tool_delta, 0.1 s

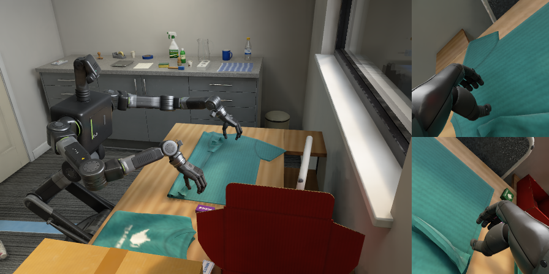R -78 826 1153, 0 100 0, 97 0 -24, 35, tips 15 22 124, 21 72 126, 4 72 126, -12 72 122, -28 74 109. L 115 818 1617, 0 100 0, -97 0 24, 44, tips 15 -17 124, 21 -76 125, 4 -77 125, -13 -77 122, -28 -79 109. Base. Camera 879, -2 45 89, 100 4 0

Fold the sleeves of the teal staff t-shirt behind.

R500510481500500500501t500500500i500500499m500500499r500500500l500500500 L501493484500500500499t500500500i500500500m500500500r500500500l500500500 B500500500
